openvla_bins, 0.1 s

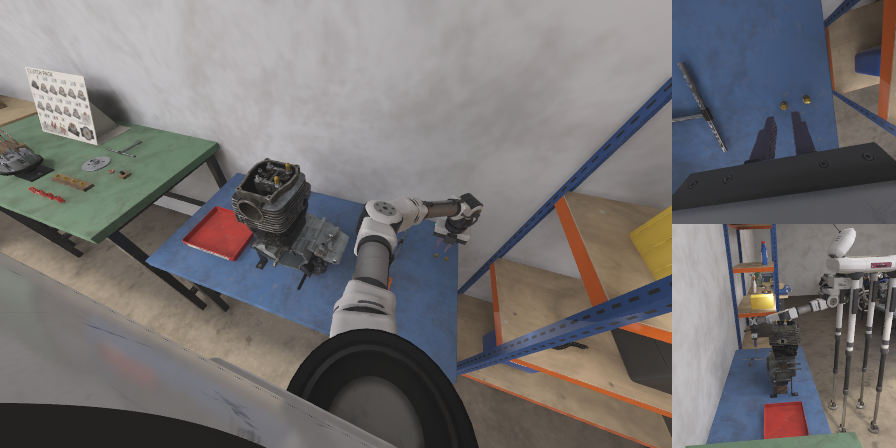R 409 88 866, 1 64 77, 92 30 -26, 22. Base. Head 21 50. Camera 794, 0 -64 -77

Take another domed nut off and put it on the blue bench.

126 115 111 128 135 138 51 128 128 128 128 128
